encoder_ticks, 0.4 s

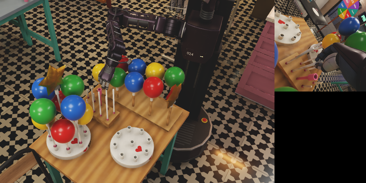R joints 126 84 -126 116 62 -58 36, 476 -375 215, 8 -17 -98, 100 2 8, 2, tips 13 33 104, 20 47 105, 5 48 105, -8 34 53, -18 33 48. Torso joints 599. Base. Camera 1314 43 1204, -65 -20 -74, -34 94 4
3487,3000,613,3365,2749,1386,2460,2,13,33,104,20,47,105,5,48,105,-8,34,53,-18,33,48,599,0,0,2048

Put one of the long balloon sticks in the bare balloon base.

3512,2996,643,3358,2791,1345,2431,0,13,35,103,20,46,104,5,46,104,-8,35,51,-18,34,46,599,0,0,2048
